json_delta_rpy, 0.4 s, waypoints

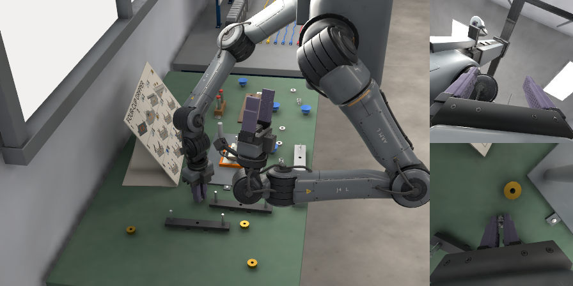R 412 -8 20, 0 0 -100, -58 -82 0, 14. L 175 293 574, -10 -30 95, 20 93 32, 94. Base. Camera 36 1362 1191, 19 -81 -56, -98 -20 -4

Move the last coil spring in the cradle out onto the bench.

{"right": {"position": {"x": 0.7, "y": 0.2, "z": -0.6}, "rotation": {"roll": 0.0, "pitch": -0.1, "yaw": 0.0}, "grip": 0.26}}
